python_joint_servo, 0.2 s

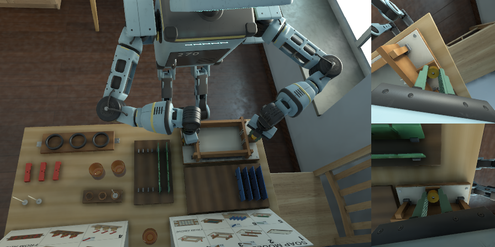R joints 82 29 -71 112 -115 102 160, 421 -98 845, 0 0 -100, -99 -10 0, 26. L joints 105 48 -96 113 -102 81 -162, 448 217 847, 0 0 -100, 75 67 0, 26. Torso joints 423. Base. Camera 861 -299 1914, -43 18 -88, 18 98 11
right.servo_j([1.436, 0.499, -1.232, 1.959, -2.015, 1.785, 2.795])
right.gripper.move(0.026)
left.servo_j([1.833, 0.842, -1.675, 1.975, -1.774, 1.405, -2.826])
left.gripper.move(0.026)
torso.move(0.423)
base.move(0.000, 0.000, 0.000)

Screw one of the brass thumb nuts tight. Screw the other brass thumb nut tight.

right.servo_j([1.437, 0.498, -1.233, 1.958, -2.016, 1.784, 2.795])
right.gripper.move(0.041)
left.servo_j([1.834, 0.842, -1.673, 1.975, -1.772, 1.407, -2.827])
left.gripper.move(0.041)
